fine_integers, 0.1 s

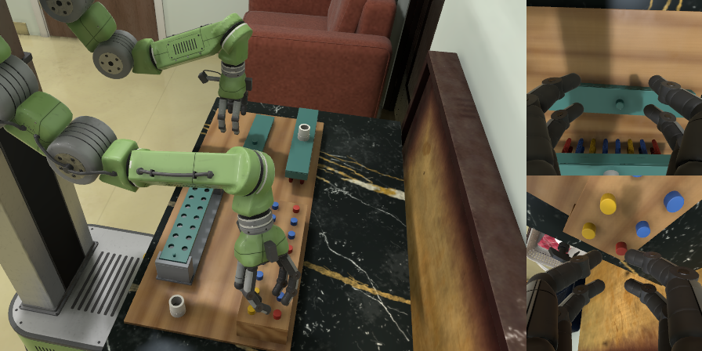R 622 -316 837, 27 -34 -90, 78 62 0, 23, tips 18 -20 146, 18 19 147, -18 19 146, -18 -19 146. L 426 223 823, 0 0 -100, 0 100 0, 71, tips 18 43 146, 18 -43 146, -18 -43 146, -18 43 146. Base. Camera 668 -792 1597, -11 72 -69, 98 18 4
62245,-31598,83662,11891,24577,-2683,2294,1842,-1986,14637,1842,1908,14664,-1842,1908,14617,-1842,-1900,14605,42594,22304,82328,20,-31403,-44,7058,1842,4346,14622,1842,-4312,14635,-1842,-4340,14636,-1842,4320,14625,0,0,0

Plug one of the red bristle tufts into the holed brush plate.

63150,-32289,83478,13523,23841,-3057,2326,1842,-1996,14636,1842,1923,14619,-1842,1943,14627,-1842,-1934,14615,42611,22282,82329,3,-31400,-43,7096,1842,4431,14625,1842,-4342,14636,-1842,-4416,14637,-1842,4351,14626,6,1,1
